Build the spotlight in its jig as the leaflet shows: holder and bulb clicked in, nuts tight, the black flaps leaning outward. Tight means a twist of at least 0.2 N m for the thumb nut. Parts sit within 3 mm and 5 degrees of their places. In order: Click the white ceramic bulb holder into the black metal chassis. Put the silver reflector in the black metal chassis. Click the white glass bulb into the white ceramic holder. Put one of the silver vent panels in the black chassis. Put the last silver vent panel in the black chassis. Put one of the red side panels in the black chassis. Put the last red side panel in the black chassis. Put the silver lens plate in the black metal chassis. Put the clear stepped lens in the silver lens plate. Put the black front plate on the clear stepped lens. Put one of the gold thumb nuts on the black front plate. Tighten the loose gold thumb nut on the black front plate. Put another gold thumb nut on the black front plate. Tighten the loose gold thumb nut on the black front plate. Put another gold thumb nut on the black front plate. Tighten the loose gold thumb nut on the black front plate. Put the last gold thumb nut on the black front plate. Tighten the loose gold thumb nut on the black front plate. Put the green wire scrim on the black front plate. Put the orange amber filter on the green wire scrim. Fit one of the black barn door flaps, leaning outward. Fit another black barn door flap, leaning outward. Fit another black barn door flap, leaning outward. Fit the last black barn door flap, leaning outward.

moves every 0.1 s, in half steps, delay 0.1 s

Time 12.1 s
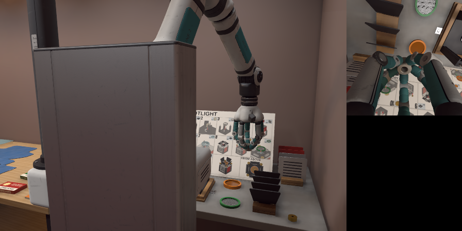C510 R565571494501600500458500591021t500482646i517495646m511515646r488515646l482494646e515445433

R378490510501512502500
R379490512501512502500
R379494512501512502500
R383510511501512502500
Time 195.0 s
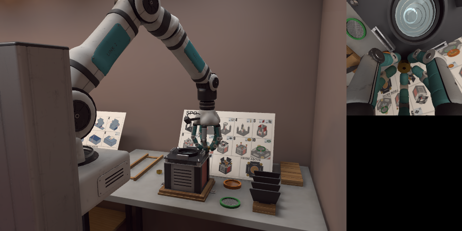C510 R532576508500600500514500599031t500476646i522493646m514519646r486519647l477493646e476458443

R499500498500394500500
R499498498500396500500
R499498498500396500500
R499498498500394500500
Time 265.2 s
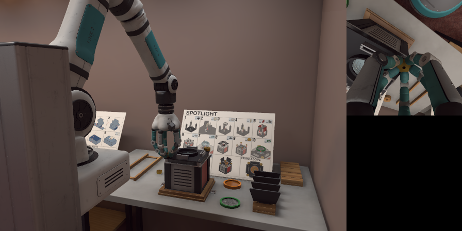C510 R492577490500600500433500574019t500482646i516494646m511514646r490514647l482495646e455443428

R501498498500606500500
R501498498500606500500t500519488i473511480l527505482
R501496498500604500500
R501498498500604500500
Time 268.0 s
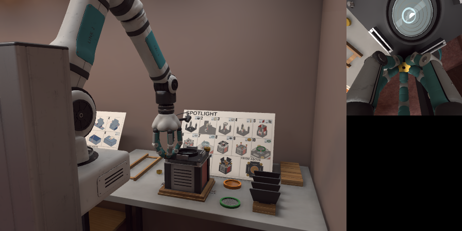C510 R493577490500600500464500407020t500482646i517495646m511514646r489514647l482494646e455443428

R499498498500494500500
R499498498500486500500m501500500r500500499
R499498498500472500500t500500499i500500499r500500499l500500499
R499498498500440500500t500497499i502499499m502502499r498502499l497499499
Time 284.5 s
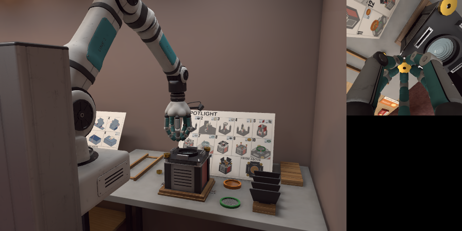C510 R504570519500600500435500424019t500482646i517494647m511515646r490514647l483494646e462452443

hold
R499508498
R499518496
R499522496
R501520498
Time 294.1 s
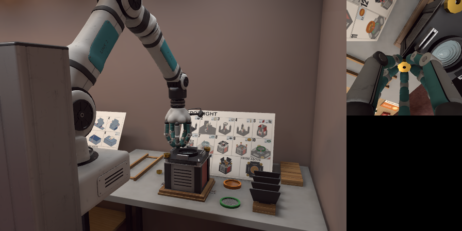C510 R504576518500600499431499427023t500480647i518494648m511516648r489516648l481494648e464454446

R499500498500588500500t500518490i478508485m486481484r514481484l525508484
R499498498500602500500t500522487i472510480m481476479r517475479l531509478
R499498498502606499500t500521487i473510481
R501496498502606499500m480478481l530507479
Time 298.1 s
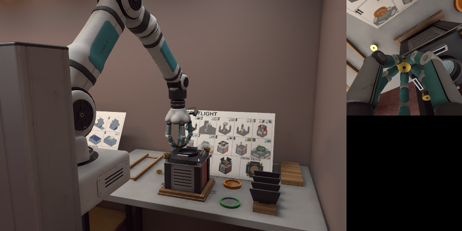C510 R504576518500600499475499403024t500480646i518493646m513516647r488516647l481495648e464454446

R499498498500412500500t500496500i504499500m502504499r498503499l497498498
R501498496500398500500t500497500i503499500m502503500l497499499
R501498496500396500500t500499500l497499500
R499498498500394500500r500501501
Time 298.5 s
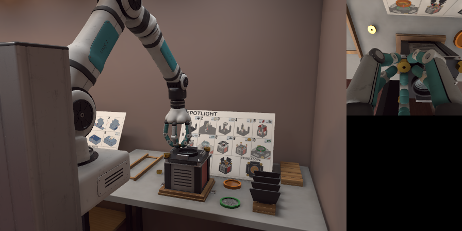C510 R504576518500600499538499407031t500477646i522493646m514519646r486519646l478493646e463454446

R499500498500394500500r500500501
R499500498500394500500t500499500
R501498498500396500500
R501498498500396500500
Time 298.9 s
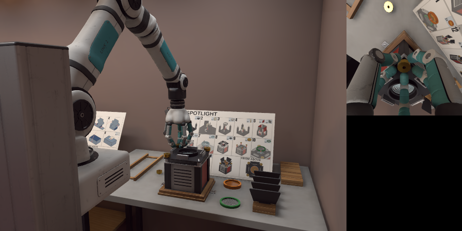C510 R504577518501600500592499461031t500476646i522493646m514519646r486519647l477493646e463454446

R499498496500394500500
R499498496500394500500
R499498498498396501500
R501498498498396501500
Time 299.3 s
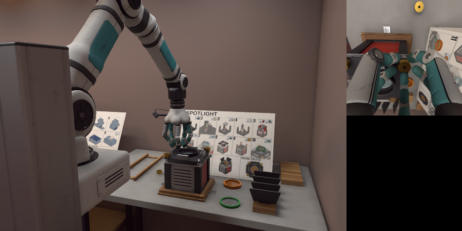C510 R503576518501600500593499537032t500476646i522493646m514519646r486519647l477493646e463454445

R501498498500394500500
R501498498500394500500
R499498498500394500500
R499500498500396500500
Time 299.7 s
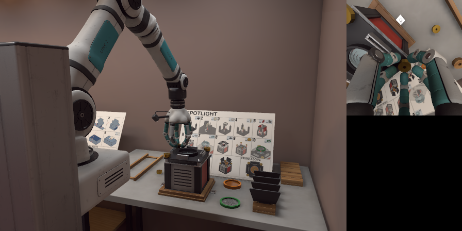C510 R504576518500600500531500595032t500476646i522493646m514519646r486519647l477493646e463454446

R499498498500396500500
R501498498500394500500
R501498498500394500500
R499498498500396500500
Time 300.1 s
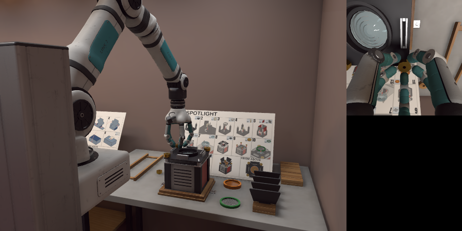C510 R504576518500600500456499590032t500476646i522493646m514519646r486519647l477493646e464454446

R499498498500396500500
R499498498500394500500
R501498498500394500500
R501498498499394498500
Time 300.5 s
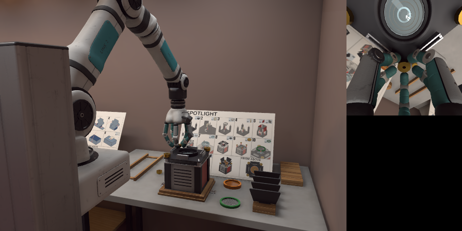C510 R503576518499600500409499542032t500476646i522493646m514519646r486519647l477493646e464454446

R501498498499396498500
R499498498500396500500
R499498498500394500500
R499498498500394500500
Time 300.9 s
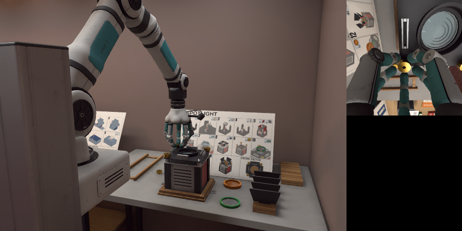C510 R504576518500600500406500466032t500476646i522493646m514519646r486519647l477493646e464454446

R499498498500406500500
R499498498500442500500
hold
hold
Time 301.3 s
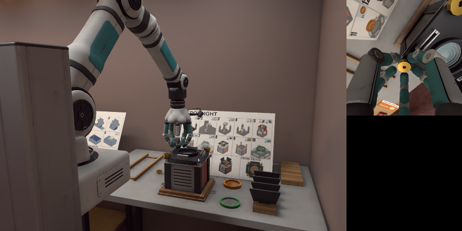C510 R503576518500600499438500422032t500476646i522493646m514519646r486519647l477493646e463454446

Rl500499500
Rt500503500i497501500m498498500r502497500l503500500
Rt500504500i496501500m497497500r503496500l504501500
R501500498500504500500m497497500r503496500
R501500498500506500500t500504500i496501500m497496500r503495500l504502500
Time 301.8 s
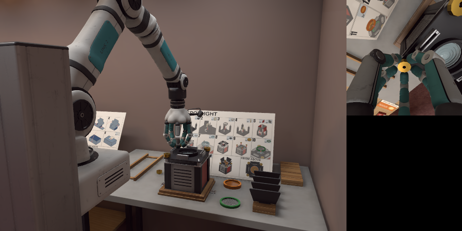C510 R503576518500600499437500422026t500479646i520493646m513517646r488517647l480493646e463454446

R501498498500514500500t500504500i496501500m497496500r500499499l504501500
R501498498500528500500t500499500i501500500m499500500r500500499l502501500
R499500498502558499500t500507496i490504494m493491494r508489493l510503494
R499500498502588499500t500514492i481507488m487483487r514480487l520506488
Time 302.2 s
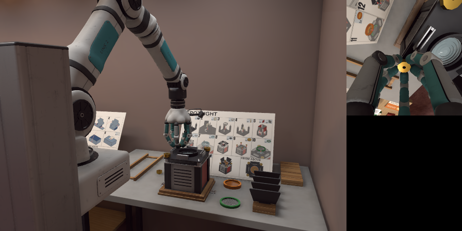C510 R504576518500600499425500434023t500480647i518494647m512516647r488516647l481495647e464454446

R499498498500602500500t500516491i478508486m486481485r515479485l522506485
R501496498501606502500t500517490i477509484m484480483r515478483l524507484
R501496498500606500500t500519489i474510482m482479482r517476481l526507482
R501496498500606500500
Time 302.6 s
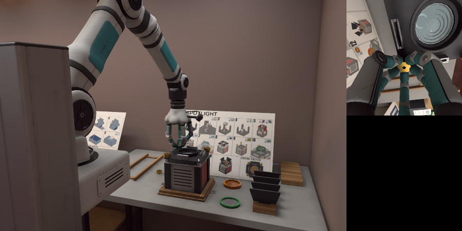C510 R503577518500600500401500512019t500482645i516494645m512513646r490514646l483496645e464454446

R501496498500606500500t500518489i475510482r517476480l526506482
R501496498502606499500
R501496498500604500500
R501496498500604500500
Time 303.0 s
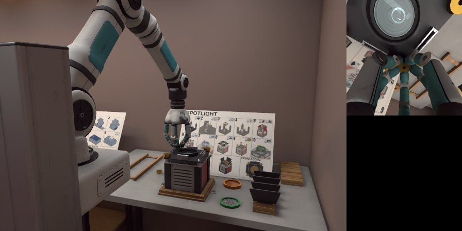C510 R503577518500600500431500572019t500482645i516494645m512513646r490514646l483496645e464454446

R501496498500606500500m481480482l527505482
R501496498500606500500
R501496498500606500500
R501496498500606500500
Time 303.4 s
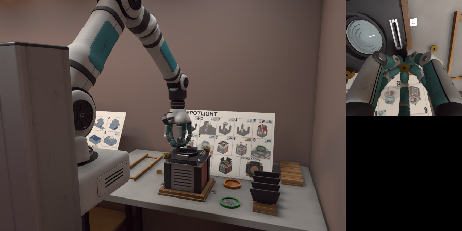C510 R503577518500600500511500599019t500482645i516494645m512513646r490514646l483495645e464454446

R501496498502604499500
R501496498502604499500m481481482
R501496498500606500500
R501496498500606500500
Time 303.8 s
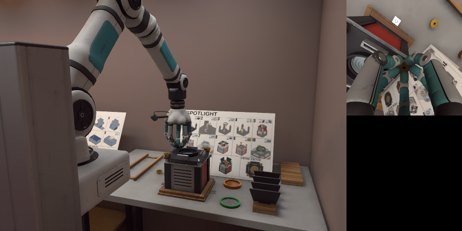C510 R504577518500600500571500571019t500482645i516494645m511513646r490514646l483495645e463454446

R501496496500606500500
R501496496502604499500
R501496496502604499500
R499496496500606500500
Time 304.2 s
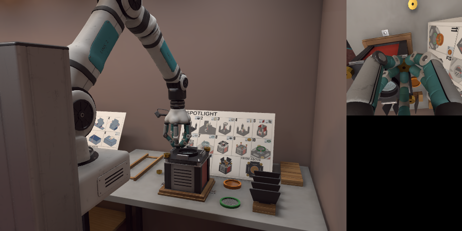C510 R504577518501600500600499501019t500482645i516494645m511514646r490514646l483495645e463454446

R499496498501606502500m481481482r517476479l526505482
R499496498500606500500
R499496498502606499500
R499496498502604499500
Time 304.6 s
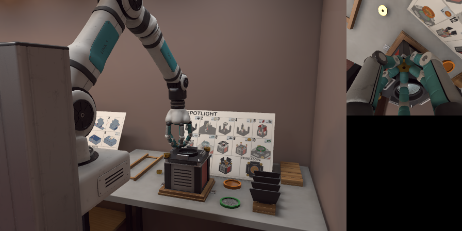C510 R504577518500600499572499430019t500482645i516494645m510514646r490514646l483495645e464454446

R499496498500604500500
R499496498500606500500
R499496498500606500500
R499496498502596499500
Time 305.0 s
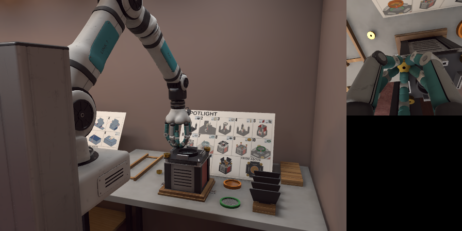C510 R504577518500600499493499400019t500482645i516494645m510514646r490514646l483495645e464455446

R499496498500558500500
R499496498500520500500
hold
hold
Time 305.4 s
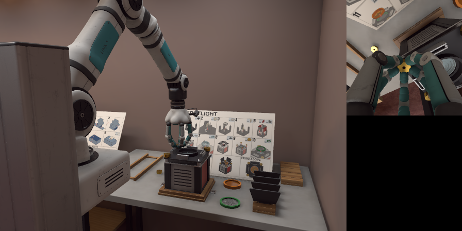C510 R504577518500600499467499406019t500482645i516494645m510514646r490514646l483495645e464455446

hold
Rm483480483r518476479l526505483
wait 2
Rt500513493i482507489m488485489r514482487l519504489
Rt500504498i494502497m496495497r504494497l506501497
R499494498500498500500t500499500i501500500m500501500r499500500l499500500
R499496498500494500500
R499496498500484500500t500500499r500500499
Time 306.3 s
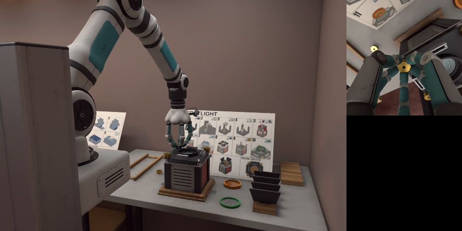C510 R504577518500600499469499405023t500480646i518493646m512516647r488515647l481494646e464454446

R499498498500472500500t500500499i500500499m500501499r500500499l500500499
R499498498500442500500t500498499i502499499m501502499r499502499l498499499
R499498498500412500500
R499498498500398500500
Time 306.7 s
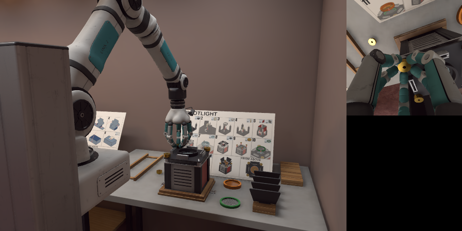C510 R503577518500600499501499400026t500479645i520493645m512517646r487516646l480494645e464454446

R499498498500396500500t500499500r499502500
R501498498500394500500t500499501i501500501m501501501l499499501
R501498498500394500500i502500501r499502501l499499501
R501498498500394500500t500499501m501501501l499499501
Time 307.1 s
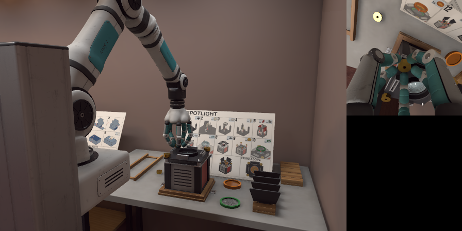C510 R503576519501600500570499429029t500477646i521493646m513518646r487518646l479493646e463454446

R499498498500396500500
R499498496500396500500m501501500
R499500496500394500500l499500500
R501500498500394500500
